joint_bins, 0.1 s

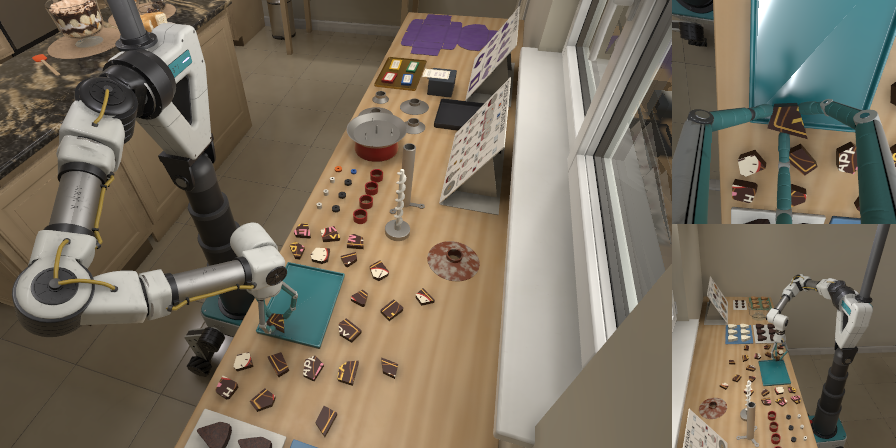R joints 58 70 -91 117 -116 68 -105, 329 -275 52, 0 0 -100, 92 -38 0, 35, tips 0 -21 199, 23 13 199, -21 12 199. Torso joints 469. Base. Camera 703 -763 1002, -25 65 -72, 95 31 -5

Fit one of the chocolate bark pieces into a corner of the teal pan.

127 130 127 129 128 126 119 29 128 128 128 128 128 128 128 128 128 128 128 128 128
